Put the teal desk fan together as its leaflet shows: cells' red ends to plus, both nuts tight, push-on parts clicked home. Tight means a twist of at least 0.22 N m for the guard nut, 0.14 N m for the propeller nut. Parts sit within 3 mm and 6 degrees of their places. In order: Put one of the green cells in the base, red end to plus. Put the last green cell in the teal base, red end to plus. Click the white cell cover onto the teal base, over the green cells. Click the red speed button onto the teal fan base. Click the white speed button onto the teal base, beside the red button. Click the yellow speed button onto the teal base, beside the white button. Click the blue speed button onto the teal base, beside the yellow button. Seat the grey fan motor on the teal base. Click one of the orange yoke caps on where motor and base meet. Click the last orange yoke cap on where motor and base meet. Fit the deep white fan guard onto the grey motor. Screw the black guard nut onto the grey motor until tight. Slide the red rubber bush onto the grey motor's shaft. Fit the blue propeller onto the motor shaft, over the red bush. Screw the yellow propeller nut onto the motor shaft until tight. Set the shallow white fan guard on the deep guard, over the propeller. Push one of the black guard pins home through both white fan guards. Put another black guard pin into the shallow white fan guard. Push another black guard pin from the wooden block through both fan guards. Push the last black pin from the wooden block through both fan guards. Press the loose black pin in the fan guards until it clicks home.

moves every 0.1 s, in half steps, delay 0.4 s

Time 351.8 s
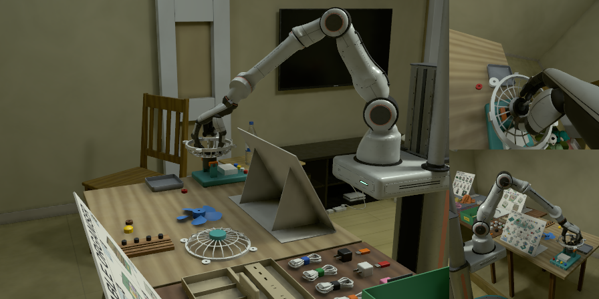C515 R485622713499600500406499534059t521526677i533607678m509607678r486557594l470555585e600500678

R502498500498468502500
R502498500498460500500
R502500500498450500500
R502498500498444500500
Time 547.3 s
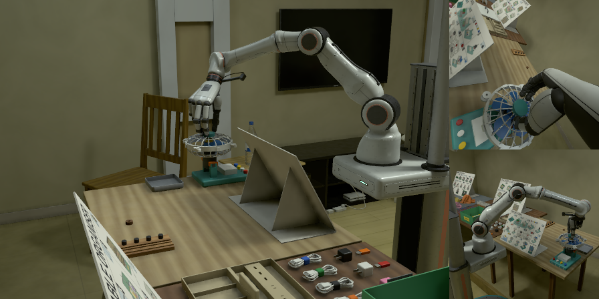C515 R485603714499600498452498412058t521527676i534606678m509606678r486557594l470556585e584516696

R502500498
Rt500500501
Rt500502501i500496500m500497500
Rt500505500i500494500m500495500
Rt500506500i500494500m500495500
Ri500494500m500495500
Rt500505500i500494500m500495500
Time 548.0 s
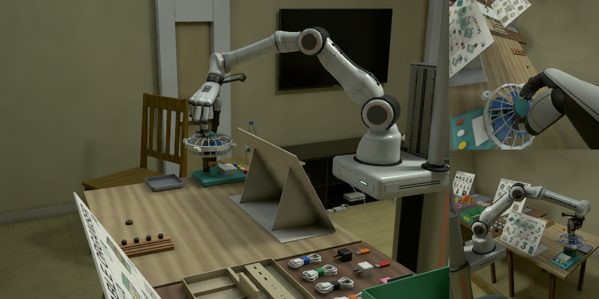C515 R485604714499600499452498412057t521527677i534606678m509606678r486557594l470556585e584516696

Rt500505500i500494500m500499500
Rt500506500i500500499
Rt500506500
Rt500504499i499495499m500497499
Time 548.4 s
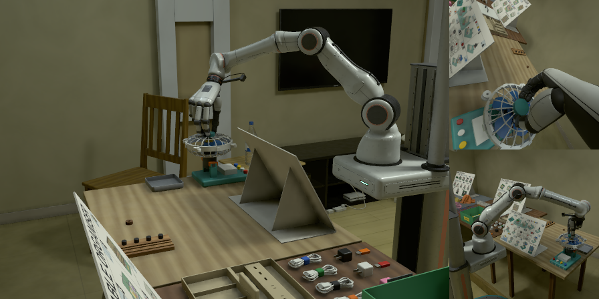C515 R485604714499600499452499412047t521531677i534598678m509600678r486557594l470556585e584516696

Rt500506498i499492499m500494498r500500497l500500497
Rt501510497i499490499m500492498r500500496l501500496
Rt501512497r500500496
Rm500495499r500500496l501501496
Rr499500496
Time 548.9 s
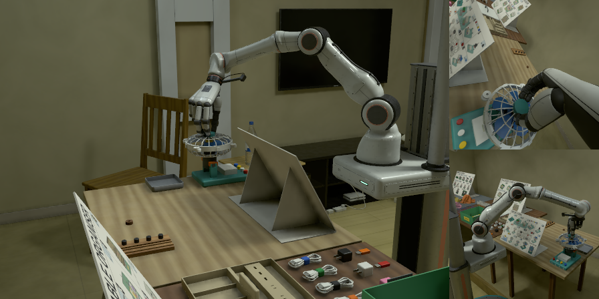C515 R485604714499600499452498412042t521534677i534596678m509599678r486557593l470556584e584516696

Rt501512498r499500496l501501497
Rr500501496l500501497
hold
Rr500501496l500501497
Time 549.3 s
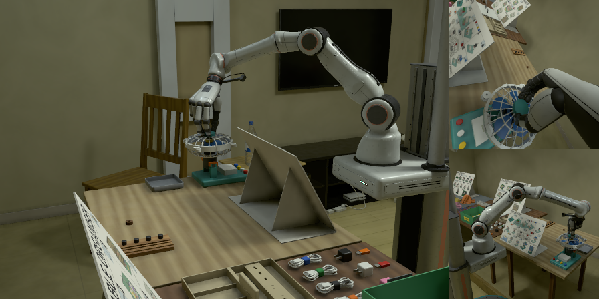C515 R485604713499600498452498412040t521534676i534595678m509597678r486557587l470557579e584516696

R504498500
R502496500r499501497l500501497
R502496498500498500500
R502496498500496500500r500502498l500501498
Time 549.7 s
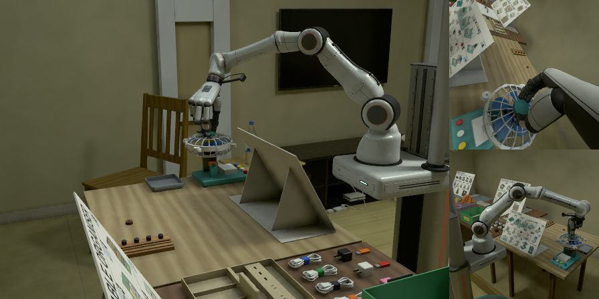C515 R485604714499600498452498412040t521534677i534595678m509597678r486558583l470558575e584516696

R502496498500494500500
hold
R502498498500496500500
hold
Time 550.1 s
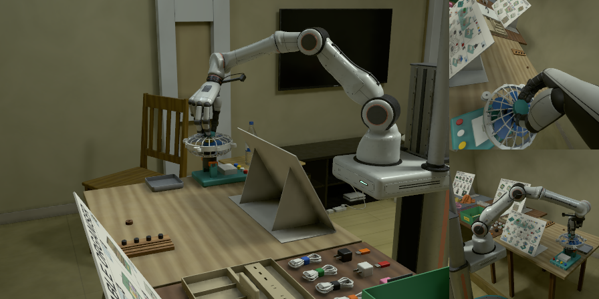C515 R485604714499600498453498412040t521534677i534594678m509597678r486559580l469559573e584516696

R502498498
R502498498
R504500498
hold
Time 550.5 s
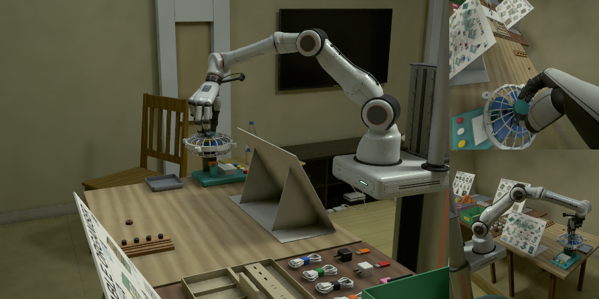C515 R485604714499600498456498410040t521534677i534594678m509597678r486560580l469559572e583517697

R502500498
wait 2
R502504498
R502508498
R504510498
R504514498
R502518498
R502520498
hold
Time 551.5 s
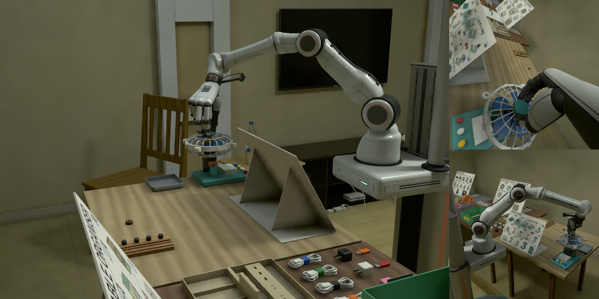C515 R484604713499600498456498410040t521534677i534594678m509597678r486560580l469559572e583518697

hold
hold
R502514500
R502508500
R502502498
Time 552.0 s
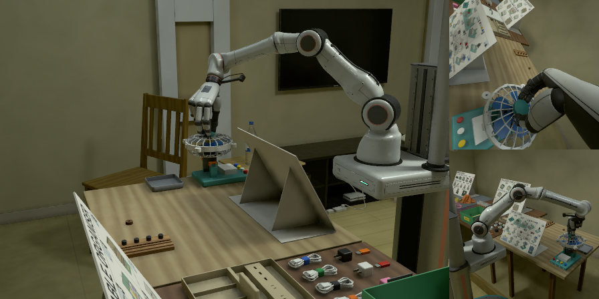C515 R485604713499600499456499410040t521534677i534594678m509597678r486560580l469559572e583518697

R502498498
hold
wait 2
Rt501506499i499497499m500498499
Rt500499500i500499500m500499500
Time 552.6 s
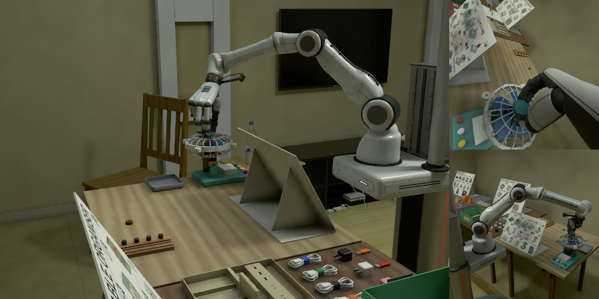C515 R484604713500600498456498410040t521534677i534594678m509597678r486560580l469559572e583518697

Ri500501500m500501500
Rt500499500i500502500m500502500
R504498500t500498500i500503500m500503500
Rt500497500i500503500m500503500
Rt500491500i500510500m500508500r500500504l501498505
R502498498t500490500i500510500r500498505l500498504
Rr500496506l501497508
Rt501499500r500498507l500499505
Rt501502500r500499506
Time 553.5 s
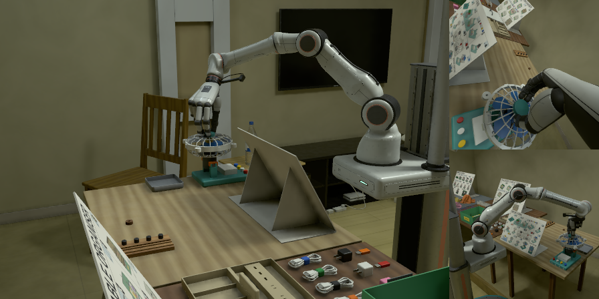C515 R485604714499600498456498410047t521531677i534598678m509600678r486560580l469559572e583518697

Rt500504500r499501505l500500502
R502490498r500500503l501500502
R502480498r500500503l501500502
R504470498l501500502
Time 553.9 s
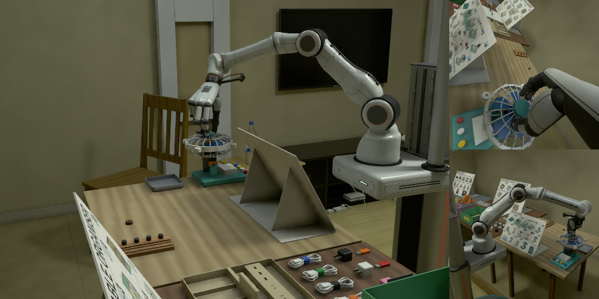C515 R485604713499600498456498410064t521522677i534608678m509607678r486557587l469556580e583518697

R504468500l500500502
R504474500l500499502
R502488498
R502496498
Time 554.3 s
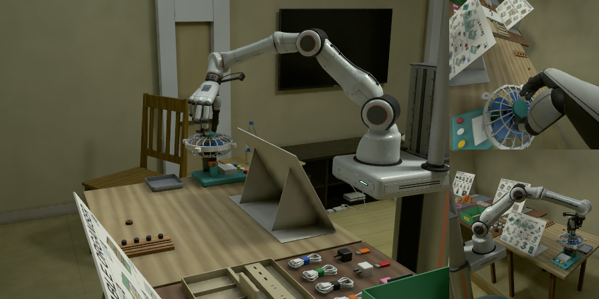C515 R484603713499600498456498410061t521526677i534608678m509607678r486557592l470556582e583517697

hold
hold
Rt500499500i499502500m499499500
Rt500490502i497512502m498485493
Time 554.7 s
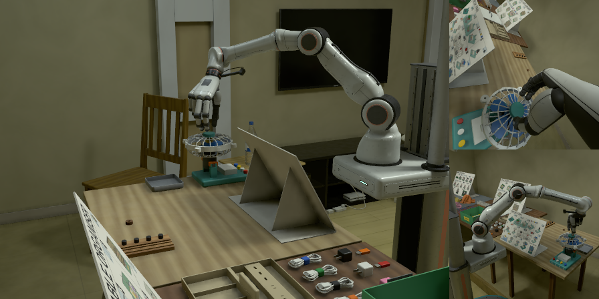C515 R485598714499600498456498410060t521526677i534608678m509607678r486557594l469555585e584516696

Rt500476502i494526502m498468472
Rt500466499i492529499m500459445
Rt501470497i492525496m501472439
Ri494515496m502488465
Rm501499485
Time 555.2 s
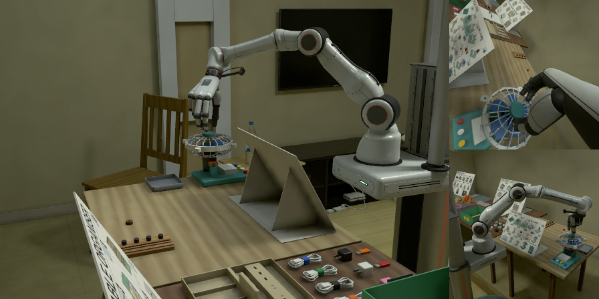C515 R485598714499600498456498410070t521514679i531622681m508589667r486557594l469555585e584516696

Rm500500495
Ri499501500
Rm500500498
hold
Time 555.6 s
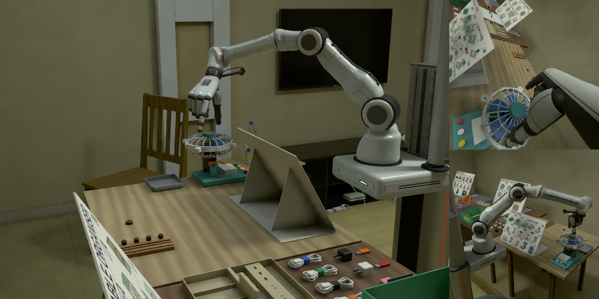C515 R485598714499600498456498410098t522485675i523647677m509561611r486557594l469555585e584516696

hold
hold
hold
hold
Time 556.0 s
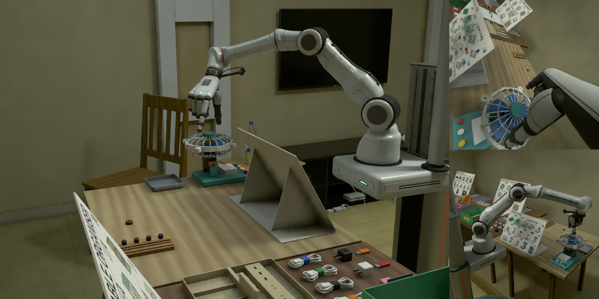C515 R485598714499600498456498410099t522484675i521647677m509562606r486557594l469555585e584516696

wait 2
R501500488500502502500t500508501i500495501
R498504474500508502500t500514501i500490501
R494508449500514500500t499515501i500489500
R487512429500520500500t499513500i500492499
R485518409500528502500t500513500i500492499
R482520394500532504500t500513500i500488500
R482522388500534504500t500513500i500488500
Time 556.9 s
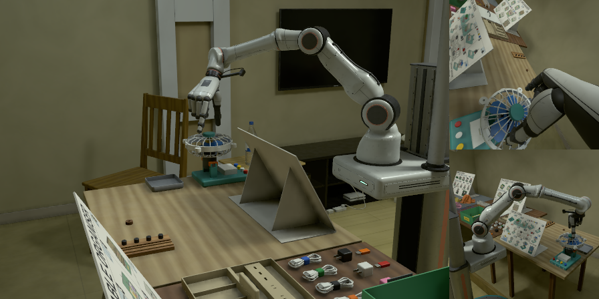C515 R484599710499600498452498412082t522495677i521637679m509562606r486557594l469555585e586514693

R482526388500534504500t501511500i500487500
R482522390500534504500t500509496i500488493
R480520388500534504500t500509490i500488487
R480522390500532504500t501510483i502488480
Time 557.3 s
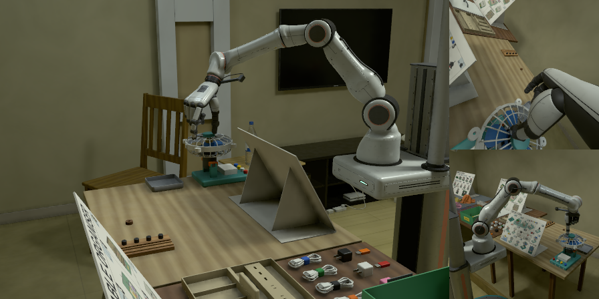C515 R480602693499600498437498422064t521508676i521626678m509562606r486557594l469555585e589508685

R480522390500532504500t501506487i502490486
R481520396500532504500t501503491i502490492
R483518405500530506500t501507494i501491499
R486516417500526506500t502512496i501494500
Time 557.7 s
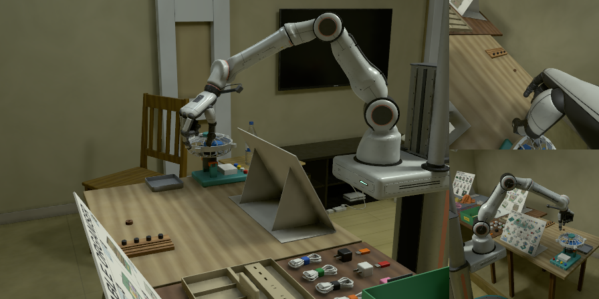C515 R475608669499600498419498441040t522523672i522608671m509562606r486557594l469555585e593503674

R489514427500522504500t501510497
R489514435502520502500t499497501i500497499
R488514439502518502500t500504497i501490496m500500496r500501497l501501497
R488514441500516502500t501502500i500499500m500501500r499500500l501500500
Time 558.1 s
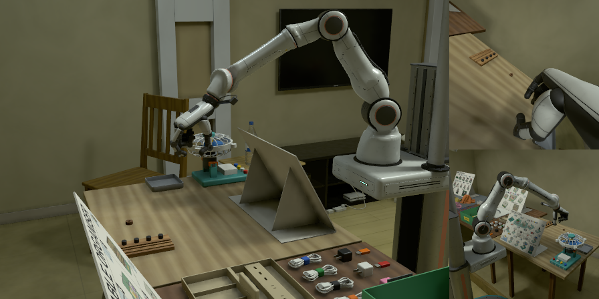C515 R471613648498600498408498462025t523531657i524595657m509562606r486557594l469555585e593502665

R490514445500516504500t501505498i500498499m500501500l501500500
R492514447500516502500t500501501i499505502m500500502r500500502
R492516447500516502500
R488520441500518502500
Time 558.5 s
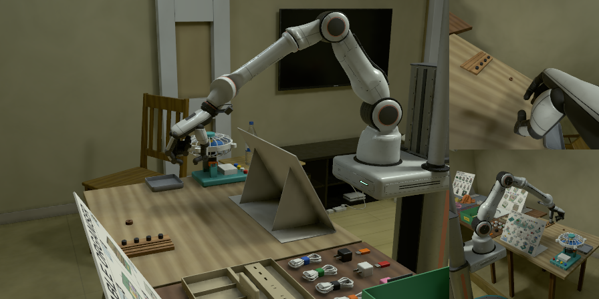C515 R468617633497600499403497477016t523537655i525589656m509562605r486557593l470555584e591503658

R489526437500520502500
R487528433502522502500
R484536423502526502500
R480546410500528504500
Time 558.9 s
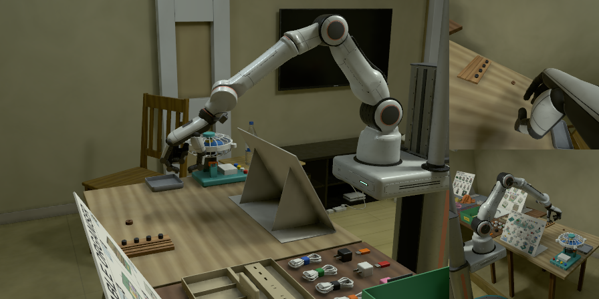C515 R466621621496600499401496489013t524542655i525590656m509562605r486557594l470555584e588506652

R481554404500530504500
R483554408500530502500
R486548419500526502500
R487542431502520502500
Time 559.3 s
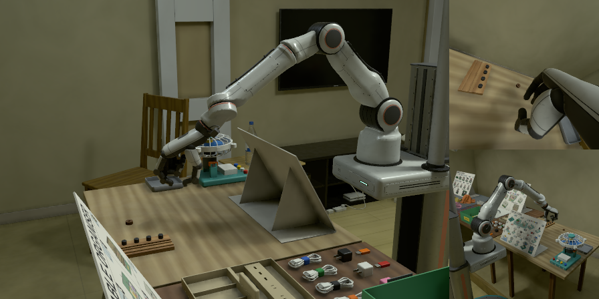C515 R463628606496600500400496506013t524542655i524591657m509562605r486557594l470555584e583513642

R492528451500514502500
R496516472500510502500
R499504490
hold
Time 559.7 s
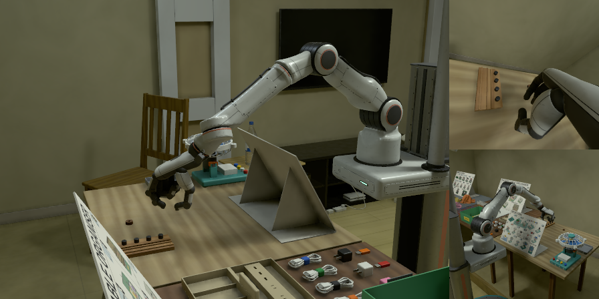C515 R458640586496600501404496527013t524542655i524591657m509562605r486557594l470555584e575529627

hold
hold
hold
hold
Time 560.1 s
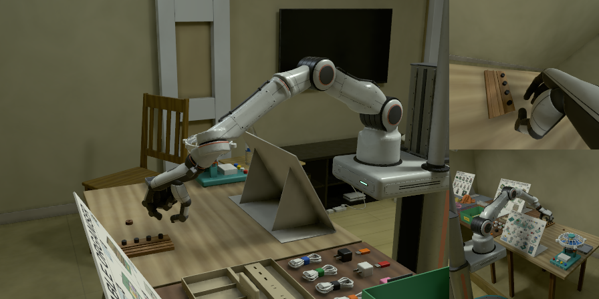C515 R457644578495600503406495535013t524542655i524591657m509562605r486557594l470555584e573538621

R500498502
R500498504
R500498506
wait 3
R496506494
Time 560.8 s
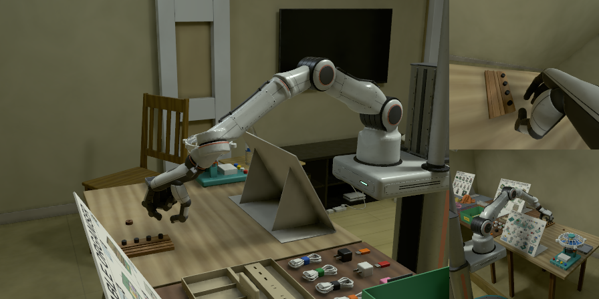C515 R457644579495600502406495534013t524542655i524591657m509562605r486557594l470555584e573538621

R489516483
R484530473
R480538470
R487536481498500502500
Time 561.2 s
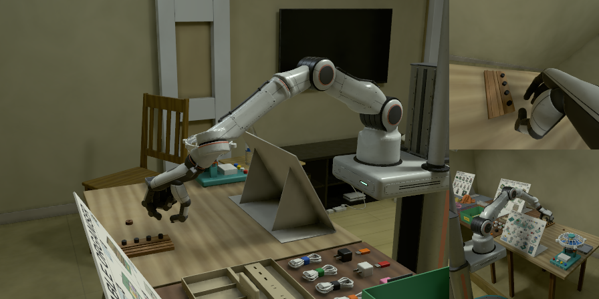C515 R457644579495600502406495534013t524542655i524591657m509562605r486557594l470555584e573538622

R494530494
R500518502
R502512504
hold
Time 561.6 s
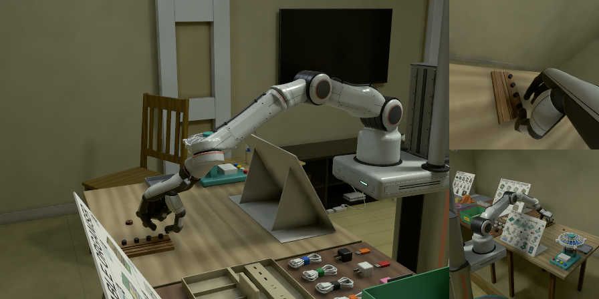C515 R453652573496600502406495534013t524542655i524591657m509562605r486557594l470555584e570548618

hold
R502500504t501500500
R502496504t501503500i501497500
Rt501505500i501495500
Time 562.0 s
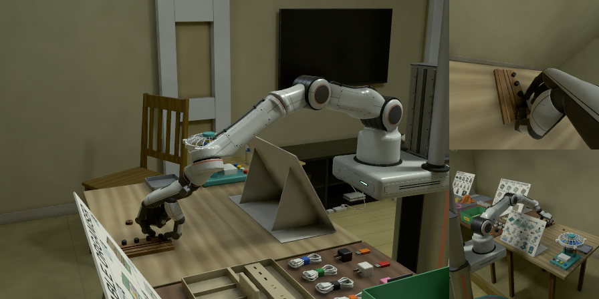C515 R452655572495600501406495534013t524542654i524591657m509562605r486557594l470555584e569552617

Rt500505500i501495500
Ri500495500
Ri500495500
Rt500502500i500495500
Rt500503500i501494500
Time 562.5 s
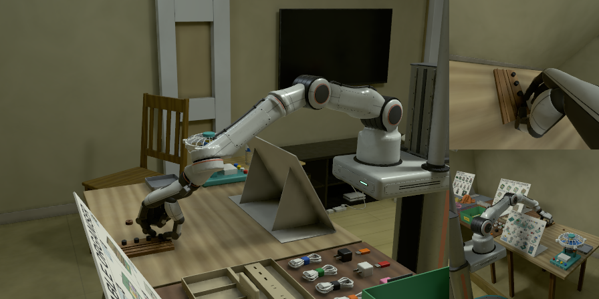C515 R452655573495600501406495535006t525547654i525587657m509562605r486557594l470555584e569552618

Rt500503500i501494499
Rt500500499i500499499
Rt500502498i500498497m500500498r500500497l500500498
Rt500503498i500497498m500500495r500500496l500500496
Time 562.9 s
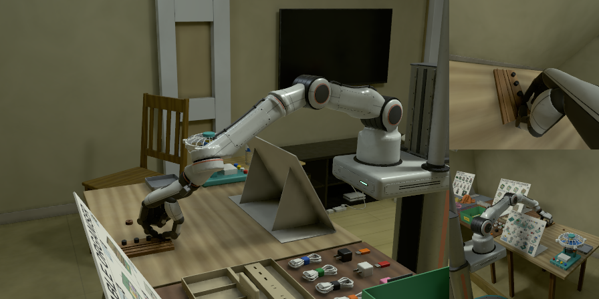C515 R452655572495600501406495534002t525548655i526582657m509561605r486557594l470555584e569552618

Rt500504499r500500496l501500496
Rm500500495r500500496l501501496
Ri501496499m500500496r500500496l501501496
Rm500500496r500501496
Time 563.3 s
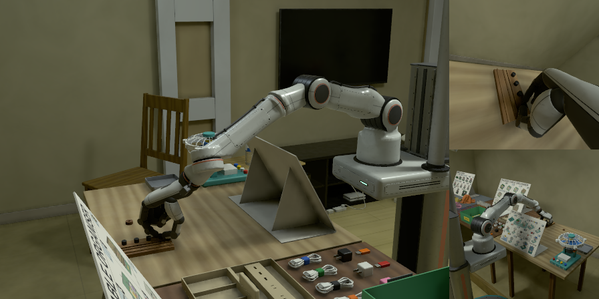C515 R452655572495600501406495534001t524549654i526581656m509562604r486557592l470556583e569552618

R502496502m500500496r500501496l500501497
R502488502t501504499m500500496r499501497
R502478504
R503472510m500501497r499502498l500501498
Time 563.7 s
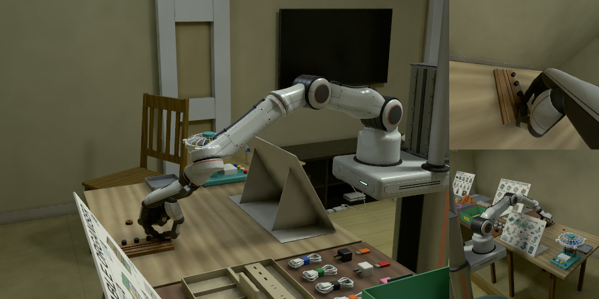C515 R452655572495600502406495534001t524549654i526580657m509562597r486557586l470557577e569552618

R506472525
R510470551
R515466573
R518466588500502500500
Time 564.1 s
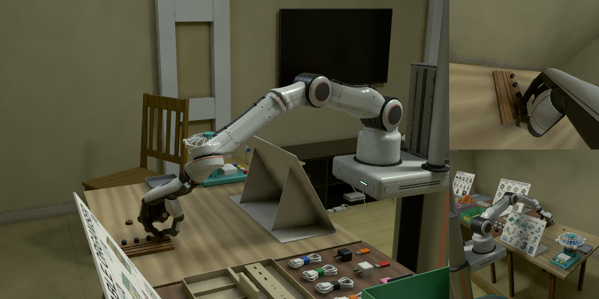C515 R453652573495600501406494534001t525549655i526580657m509562593r486558583l469558575e569549618

R519466594
R519464594
R519462596
R519462596
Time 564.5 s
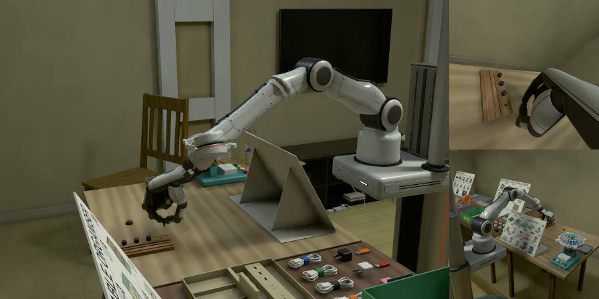C515 R455646585494600501406494535001t525549655i526580657m509563591r486560582l469558574e571539623

R519464596
R519464596
R519462594500502500500
R519462592
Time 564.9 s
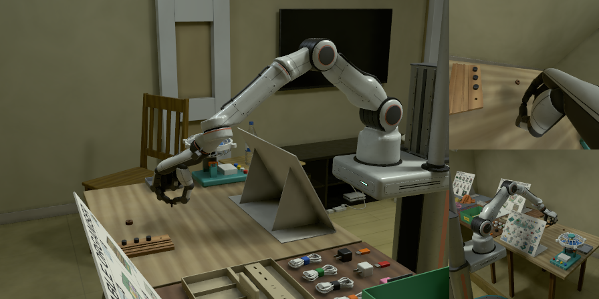C515 R458638605494600501407494535001t525549655i526580657m509563591r486560582l469558574e576524633

R519462592
R519462594
R521462596
R521462594502502500500
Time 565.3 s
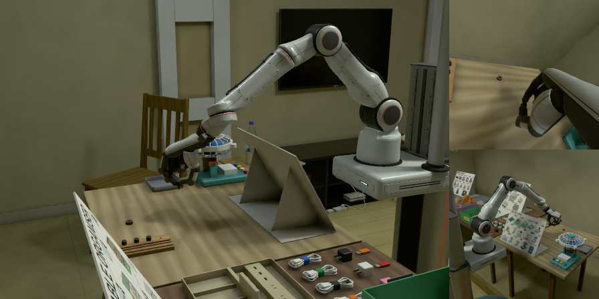C515 R462630625493600501407493536001t525549655i526580657m509563591r486560582l469558574e582513644

R519462594
R519460594
R519460594
R521462594
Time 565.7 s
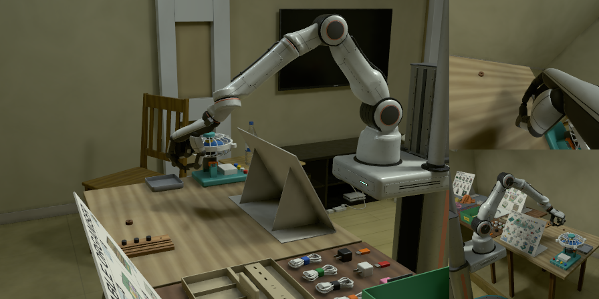C515 R466622645493600501407493536001t525549655i526580657m509563591r486560582l469558574e589506653

R519464592
R519468592
R518470586500502500500
R517480569
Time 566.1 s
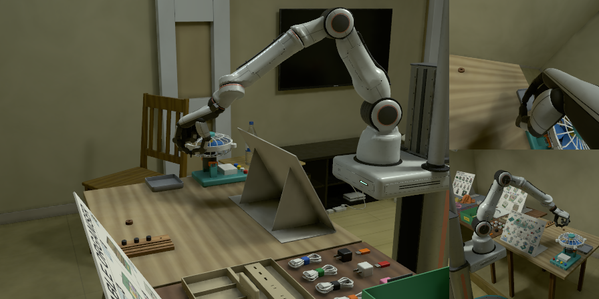C515 R470614666493600501407493536001t525549655i526580657m509563591r486560582l469558574e596500661

R512492551502502500500
R508506527
R503514508
R502510500
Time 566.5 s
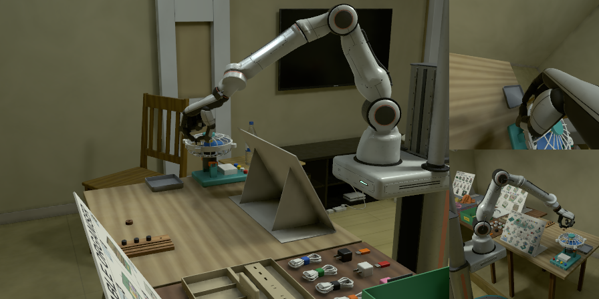C515 R473608685493600501407493537001t525549655i526580657m509563591r486560582l469558574e602497667

hold
hold
hold
hold
